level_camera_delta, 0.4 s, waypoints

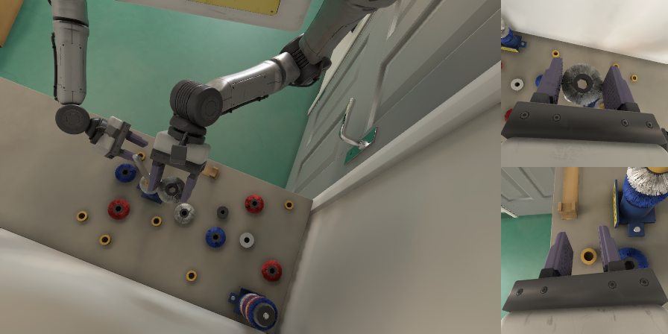R -205 786 328, 82 54 -20, -24 0 -97, 37. L -80 573 163, -26 55 -79, -95 0 31, 55. Base. Camera 841, 13 93 35, 99 -13 0

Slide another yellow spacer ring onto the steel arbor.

R500500500 L444471549499526501498 B500500500
